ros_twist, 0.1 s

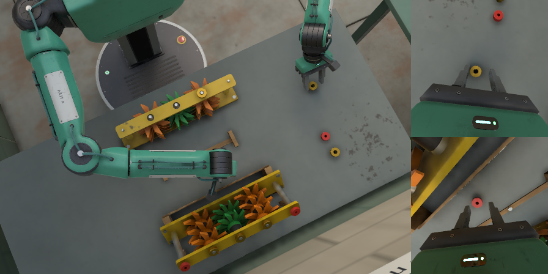R 637 37 49, 0 0 -100, -50 -86 -1, 44. L 509 468 57, 50 0 -86, -1 -100 -1, 47. Base. Camera 712 -60 1367, -14 8 -99, 43 90 1

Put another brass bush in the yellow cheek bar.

right_twist: {linear: {x: 0.000, y: 0.000, z: 0.000}, angular: {x: 0.00, y: 0.00, z: 0.00}}
right_gripper: {position: 0.044}
left_twist: {linear: {x: 0.006, y: 0.038, z: -0.048}, angular: {x: 0.00, y: 0.00, z: 0.00}}
left_gripper: {position: 0.047}
cmd_vel: {linear: {x: 0.000, y: 0.000}, angular: {z: 0.00}}
